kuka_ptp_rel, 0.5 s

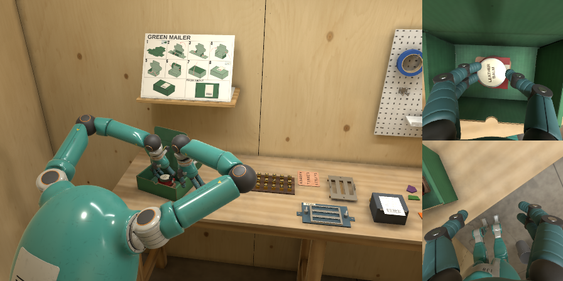R joints 135 74 -78 125 -76 91 3, 439 -152 956, 19 -4 -98, -21 -98 0, 90, tips 0 -54 147, 12 53 148, -12 53 148. L joints 134 55 -93 107 -94 78 -6, 552 77 882, 34 6 -94, 3 -100 -6, 43, tips 0 30 145, 12 -27 146, -12 -32 147. Torso joints 347. Base. Camera -604 -882 1863, 75 46 -47, 51 -86 -2

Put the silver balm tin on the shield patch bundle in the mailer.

R: GRIP(126.1)
R: SET_thumb({thumb_x 0.0, thumb_y -13.8, thumb_z -1.8})
R: SET_index({index_x 0.0, index_y 13.6, index_z -2.2})
R: SET_middle({middle_x 0.0, middle_y 13.8, middle_z -1.7})
L: GRIP(28.3)
